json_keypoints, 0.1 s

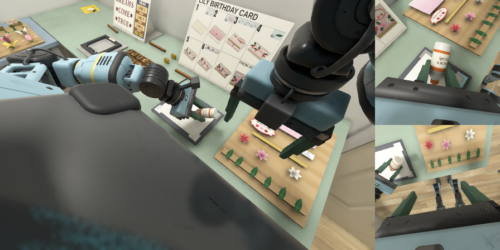R 363 38 232, 0 0 -100, 0 -100 0, 110. L 442 213 60, 47 -53 -71, -86 -44 -24, 33. Base. Head 42 57. Camera 174 47 469, 40 36 -84, 67 -74 0
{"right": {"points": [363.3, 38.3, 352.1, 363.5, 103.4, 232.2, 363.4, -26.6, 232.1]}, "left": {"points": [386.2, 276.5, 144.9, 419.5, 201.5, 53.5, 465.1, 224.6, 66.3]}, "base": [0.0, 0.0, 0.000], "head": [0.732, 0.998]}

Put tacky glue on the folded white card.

{"right": {"points": [363.4, 38.5, 351.8, 363.5, 103.6, 231.9, 363.4, -26.4, 231.8]}, "left": {"points": [392.6, 289.3, 151.7, 446.7, 235.6, 58.4, 463.7, 240.4, 67.7]}, "base": [0.1, -0.1, 0.000]}
